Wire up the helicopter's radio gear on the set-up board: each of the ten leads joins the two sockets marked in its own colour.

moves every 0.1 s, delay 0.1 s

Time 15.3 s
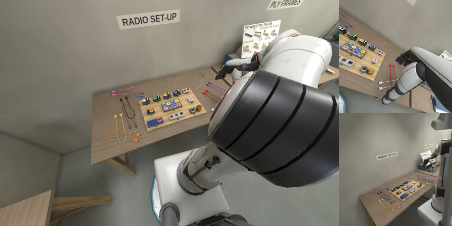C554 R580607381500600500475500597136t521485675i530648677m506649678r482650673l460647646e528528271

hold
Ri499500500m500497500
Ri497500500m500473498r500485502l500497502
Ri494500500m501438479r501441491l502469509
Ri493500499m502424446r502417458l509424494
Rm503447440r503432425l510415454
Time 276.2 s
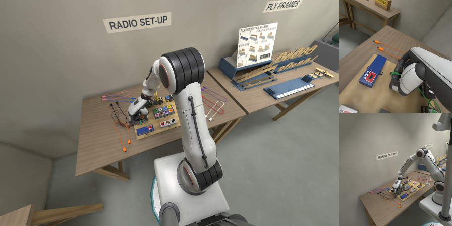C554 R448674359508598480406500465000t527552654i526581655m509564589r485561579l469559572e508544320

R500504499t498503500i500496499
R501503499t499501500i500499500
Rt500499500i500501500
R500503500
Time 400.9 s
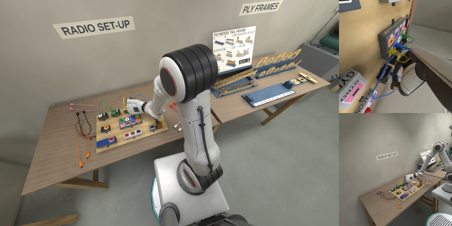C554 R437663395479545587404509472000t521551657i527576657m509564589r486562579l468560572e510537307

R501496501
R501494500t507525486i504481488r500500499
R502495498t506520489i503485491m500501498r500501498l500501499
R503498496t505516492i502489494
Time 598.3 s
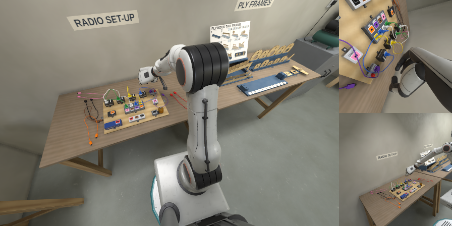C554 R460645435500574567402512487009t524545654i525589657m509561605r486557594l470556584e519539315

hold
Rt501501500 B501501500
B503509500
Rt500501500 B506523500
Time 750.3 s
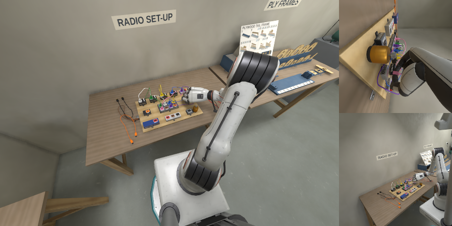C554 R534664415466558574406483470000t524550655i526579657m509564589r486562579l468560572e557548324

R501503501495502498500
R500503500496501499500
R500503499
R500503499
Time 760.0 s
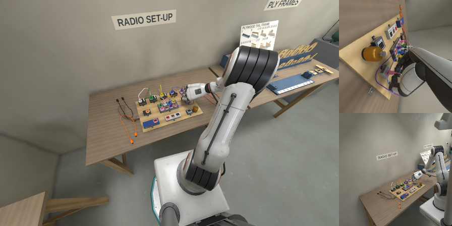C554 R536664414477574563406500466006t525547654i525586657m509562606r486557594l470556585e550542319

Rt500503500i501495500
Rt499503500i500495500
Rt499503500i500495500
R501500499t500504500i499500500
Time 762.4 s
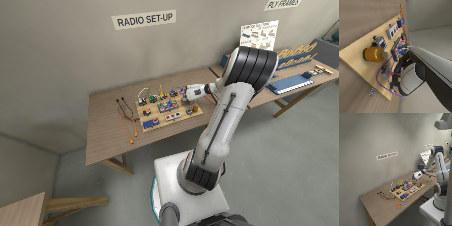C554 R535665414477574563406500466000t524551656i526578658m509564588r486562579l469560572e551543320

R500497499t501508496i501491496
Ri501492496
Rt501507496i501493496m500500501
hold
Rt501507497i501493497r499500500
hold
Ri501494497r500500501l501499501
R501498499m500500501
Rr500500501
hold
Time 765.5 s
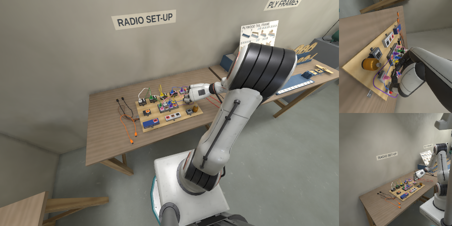C554 R538655404477574563406500466008t524545655i525588657m509562605r486557594l469555585e548536308

R481468474495500498500
R473476469493500498500
R466483465492500498500
R462488463490500497500
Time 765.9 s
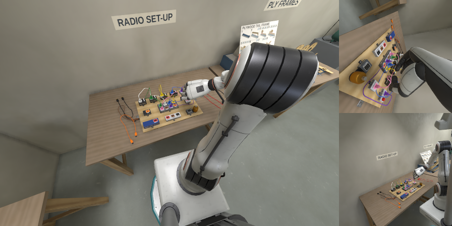C554 R529641391480580557406500466008t524545655i525588657m509562605r486557594l469555585e537529289

R459491462489500497500
R456493462488500497500
R454497465487500496500
R453501468486500496500
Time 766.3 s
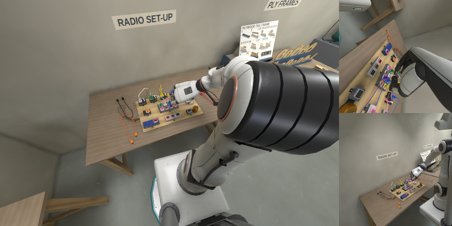C554 R513638376485588545406501467008t524545655i525588657m509562605r486557594l469555585e531528275

R451506471486500497500
R451509475487500498500
R451514479487500498500
R449518483487500498500
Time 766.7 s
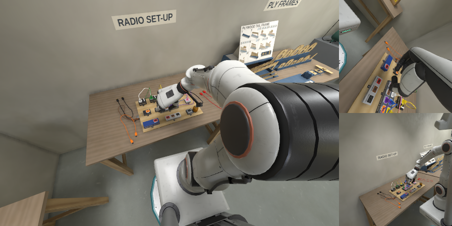C554 R490642361493597524405501468008t524546655i525588657m509562605r486557594l469555585e531528272

R448522486488500498500
R448525489489500498500
R447527490490500499500
R447527490491501499500
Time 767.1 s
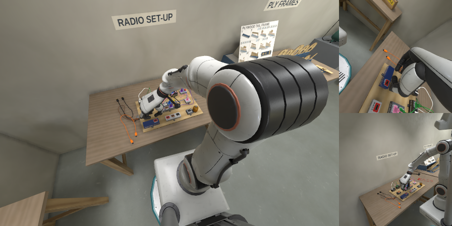C554 R470651354499600509405502468008t524546655i525588657m509562605r486557594l469555585e528528283

R449526490493501500500
R453524490495500501500
R462520491
R471516493
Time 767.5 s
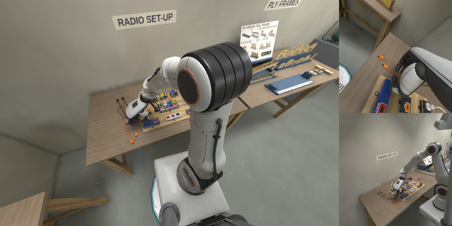C554 R446663348503600496405502468008t524546655i525588657m509562605r486557594l469555585e515533300

R483509496
R493503498
R499500500
hold
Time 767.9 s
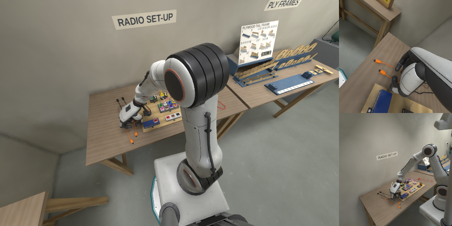C554 R440667347502600497405501468008t524546655i525588657m509562605r486557594l469555585e513534301

hold
hold
hold
R501500500
hold
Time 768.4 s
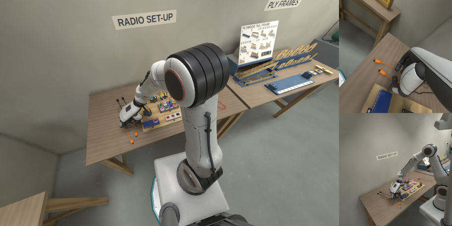C554 R440667347501600497405500468008t524546655i525588657m509562605r486557594l469555585e513534302

R501500500
hold
hold
R504503491500507500500
R507507482500513500500
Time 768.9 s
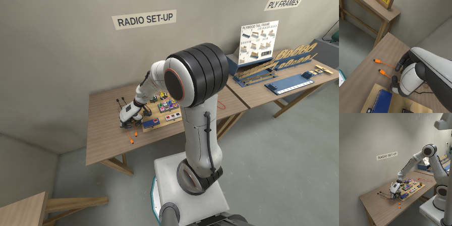C554 R440667347501600497405500470008t524546655i525588657m509562605r486557594l469555585e514534300

R507509481500514500500
R506511485500513500500
R505513490500511500500
R504514493501508500500
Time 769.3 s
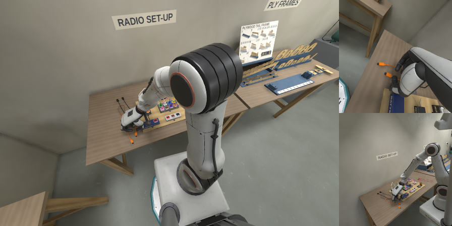C554 R442672341501600496401500488008t524546655i525588657m509562605r486557594l469555585e516532296

R502513496501504500500
R502512497
R502510498
R501507499500500501500
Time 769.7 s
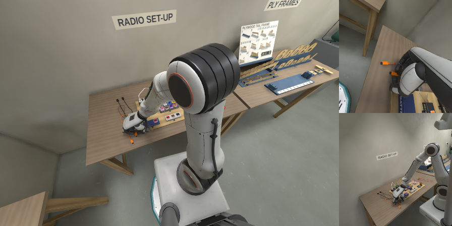C554 R443678338501600497400501496008t524545655i525588656m509562605r486557594l469555585e514532297

hold
hold
Rt500503500i500498501
Rt500505500i500496501
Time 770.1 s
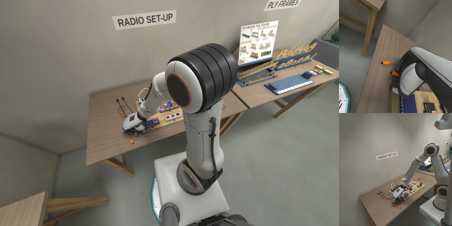C554 R443678339501600497400501496008t524545655i525587656m509562605r486557594l469555585e514533297

hold
Rt500505500i500496501
Ri500496501
Ri500496501
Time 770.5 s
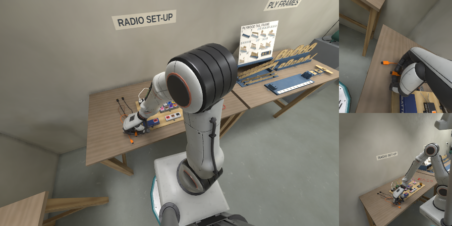C554 R443678339501600497400501496003t524548655i526583656m509562605r486557594l469555585e514533297

Rt500504500i500496501
Rt500501499i500499500
Rt500504498i500497499m500500498r500500498l501500498
Rt501507496i501495497m500499495r500500496l501501496
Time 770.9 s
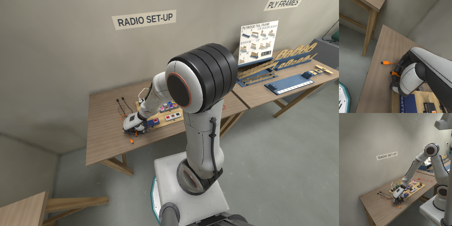C554 R443678339501600497400501496001t524549655i526581656m509562605r486557594l469555585e514533297

Ri501494497r500500496
R502501499t501508497i501493497m500500495r500500496l501501496
R502497499m500500495r500500496l501501496
R502491499r500500496
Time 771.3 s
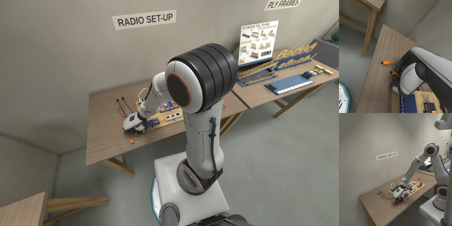C554 R443678339501600497400501496000t525550653i526580656m509561600r486557589l470556580e514533297

R501486500m500500496r500501496l500501497
R500481500m500500496r500501496l500501497
R500478500
R501479500t500507498m500501496r499501497l500501497
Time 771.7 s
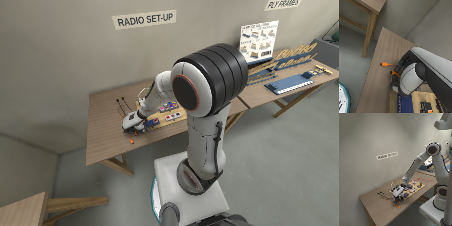C554 R443672338500600497400500496000t525550654i526580656m509561594r486558583l470558575e519531292

R501482500
R501489500r499502498l500501498
Rm500502498r500502498
hold
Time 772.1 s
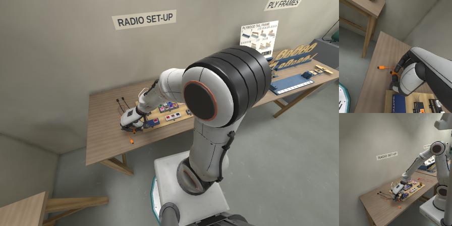C554 R443666338500600497400500496000t524551654i526581656m509562590r486559580l469559573e521530288

hold
hold
R504491507499499500500
R507483516499498500500
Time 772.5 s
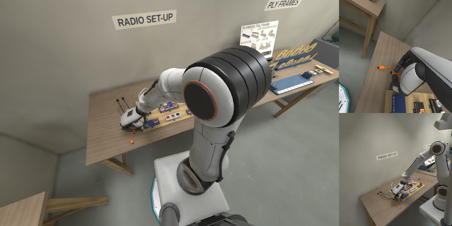C554 R443665338500600496400500495000t524551654i526581656m509564589r486560580l469559572e521530289

R510479525497496499500
R513480530495493499500
R515487533494491499500
R516494533494490498500
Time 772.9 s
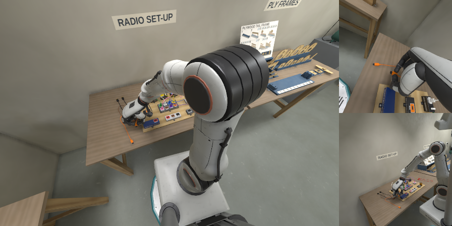C554 R448657350501600492401500487000t524551654i526581656m509564589r486560580l469559572e520531295

R516499532494490498500
R515503530494491498500
R513508527495492498500
R510513524496493498500
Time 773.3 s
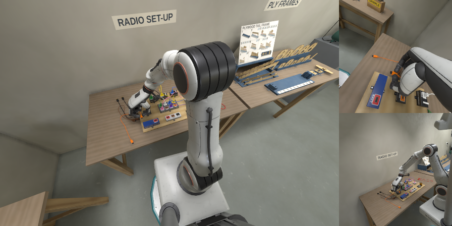C554 R454656361504599484403500474000t524551654i526581656m509564589r486560580l469559572e517536308

R507517521497495499500
R505519517497496499500
R504517513
R502514510
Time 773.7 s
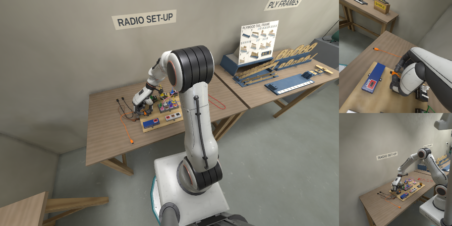C554 R457665371508597478406500465000t524551654i526581656m509564589r486560580l469559572e513545324

R501507504t501506498i502492496r499501499
R501501501
hold
hold
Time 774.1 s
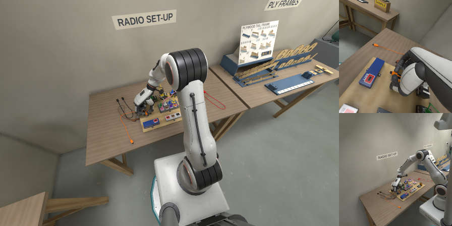C554 R457668373508597478406500466000t525550655i527580656m509564589r485561579l469559572e512546325

R501506496
R502511494t501506497i501493496
R502511495i501494497
R501508498t500505498
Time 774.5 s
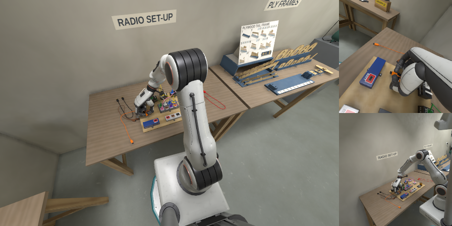C554 R458670372508597479406500466001t525550655i527580656m509564589r485561579l469559572e512547326

R500507500t500505498i500494497
R500505501i500495497
R500504502t500507497i500494498
R500505503
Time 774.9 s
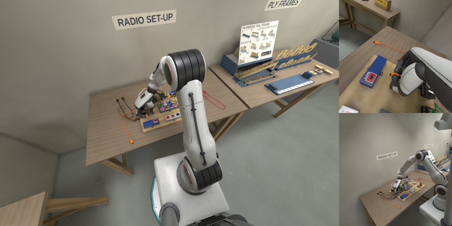C554 R457673372508597479406500466001t525550654i526580656m509564589r485561579l469559572e511548327

R500505502
R500506500
R500507500
hold
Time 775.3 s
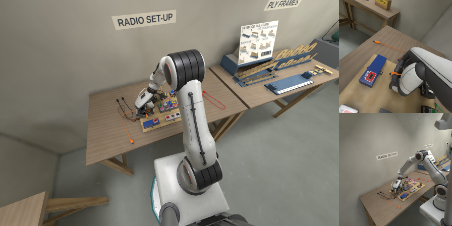C554 R457674373508597479406500466000t527550653i526580656m509564589r485561579l469559572e511548328

hold
R500505500t498506499i501495498r500501500
R501504499t498504500i500497499m500499504r500499502l501499502
Rt498501501i500501500m500497510r500497509l501498503
R502504500t498499502i499504501m500498510r500498508l501497510
